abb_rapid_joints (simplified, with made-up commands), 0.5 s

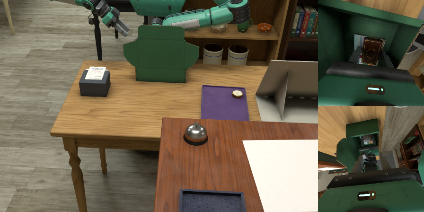R joints 89 55 -86 121 -64 54 -38, 476 -91 207, -6 71 -71, -99 -10 -1, 49. L joints 89 27 -105 113 83 -76 2, 480 58 31, 0 0 -100, -100 -9 0, 59. Torso joints 562. Base. Camera 2074 331 954, -80 -13 -58, -16 99 0
T_ROB_R: MoveAbsJ [88.6,54.9,-85.9,120.9,-64.3,54.4,-37.6], v10, fine, tool0;
T_ROB_R: g_MoveTo 48.5;
T_ROB_L: MoveAbsJ [88.9,27.4,-104.6,112.9,82.8,-76.3,1.9], v10, fine, tool0;
T_ROB_L: g_MoveTo 59.1;
Set_torso [561.7];
Set_base [0.0,0.0,0.0];

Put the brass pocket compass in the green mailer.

T_ROB_L: MoveAbsJ [89.9,27.8,-103.7,113.5,84.1,-77.2,1.7], v10, fine, tool0;
